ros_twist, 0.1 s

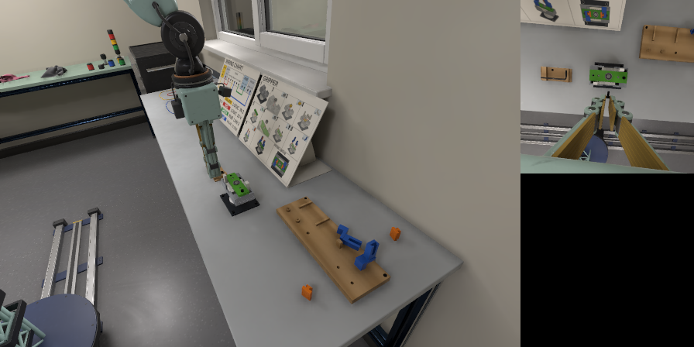R 816 -166 153, 0 0 -100, -6 -100 0, 8. Base. Camera 695 -780 557, 32 75 -58, 89 -45 -8

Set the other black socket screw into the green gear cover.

twist: {linear: {x: 0.025, y: 0.009, z: 0.001}, angular: {x: 0.00, y: -0.01, z: 1.30}}
gripper: {position: 0.000}
cmd_vel: {linear: {x: 0.000, y: 0.000}, angular: {z: 0.00}}
